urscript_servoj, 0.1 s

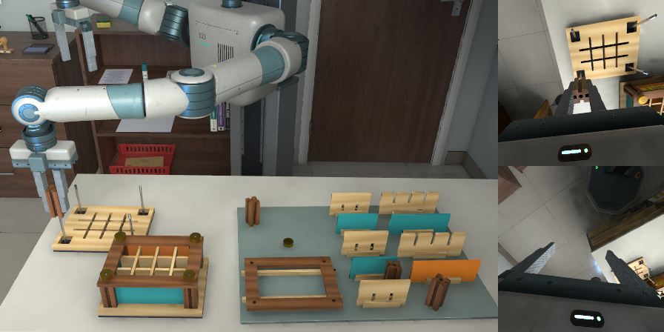R joints 118 54 -88 122 -62 102 -109, 453 -272 310, 0 0 -100, 0 100 0, 128. L joints 93 8 -90 47 -88 91 -103, 786 83 125, 1 0 -100, -62 78 0, 28. Torso joints 599. Base. Camera 1204 1005 801, -66 -53 -52, -63 77 1
servoj([2.0680, 0.9488, -1.5387, 2.1257, -1.0889, 1.7790, -1.9080]) # right
rq_move(0) # right
servoj([1.6199, 0.1477, -1.5775, 0.8282, -1.5415, 1.5967, -1.7915]) # left
rq_move(200) # left
set_torso([0.599])
set_base([0.000, 0.000, 0.0000])

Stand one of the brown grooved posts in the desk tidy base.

servoj([1.6097, 0.1476, -1.5805, 0.8286, -1.5460, 1.5866, -1.7911]) # left
rq_move(255) # left
set_base([0.000, 0.000, -0.0003])
